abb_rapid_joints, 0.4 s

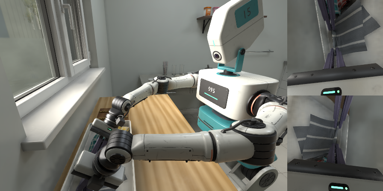R joints 92 -11 -99 32 -87 45 -46, 729 122 44, 55 39 -74, 82 -12 55, 3. L joints 96 30 -102 49 -68 53 -89, 745 220 41, 49 -33 -81, -83 12 -55, 9. Torso joints 212. Base. Camera 633 606 485, -22 -91 -34, -97 24 -1
T_ROB_R: MoveAbsJ [92.4,-10.6,-98.5,31.7,-87.5,45.2,-45.5], vmax, fine, tool0;
T_ROB_R: g_MoveTo 3.1;
T_ROB_L: MoveAbsJ [96.1,30.0,-101.6,48.7,-68.4,52.6,-89.2], vmax, fine, tool0;
T_ROB_L: g_MoveTo 9.0;
Set_torso [211.9];
Set_base [0.0,0.0,0.0];

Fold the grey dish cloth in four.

T_ROB_R: MoveAbsJ [91.6,-11.9,-97.8,28.5,-86.8,44.9,-48.2], vmax, fine, tool0;
T_ROB_R: g_MoveTo 1.1;
T_ROB_L: MoveAbsJ [95.4,29.1,-101.1,46.9,-68.2,52.1,-90.1], vmax, fine, tool0;
T_ROB_L: g_MoveTo 5.7;
Set_base [-0.2,0.0,0.0];
